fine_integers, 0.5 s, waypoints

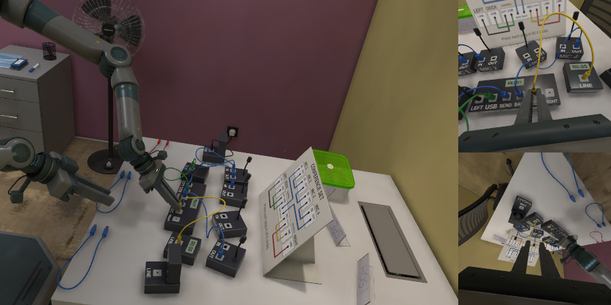R 603 -272 287, 64 42 -64, -55 83 1, 24. L 761 6 68, 64 -2 -77, -3 -100 0, 11. Base. Camera 863 -1073 949, 4 86 -51, 99 5 15
60321,-27201,28736,-6575,21948,3126,2361,76061,620,6811,29454,-505,10668,1060,0,0,0

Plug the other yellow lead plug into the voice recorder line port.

60423,-27208,28776,-6544,21949,3131,2361,76061,620,5411,29503,-504,10447,0,-25,8,-9
